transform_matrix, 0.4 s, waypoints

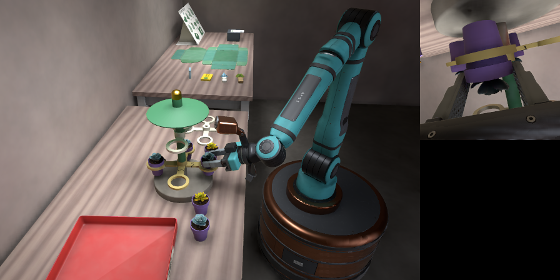R 606 108 113, 80 -49 -35, 52 85 0, 57. Base. Camera 779 913 747, -18 -81 -56, -97 22 -1
matrix: -0.294 0.523 0.800 0.606 0.186 0.852 -0.489 0.108 -0.938 0.005 -0.348 0.113; gripper: 0.057
base: 0.000 0.000 0.000

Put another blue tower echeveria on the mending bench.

matrix: -0.134 0.520 0.844 0.586 0.125 0.853 -0.506 0.115 -0.983 0.038 -0.179 0.165; gripper: 0.055
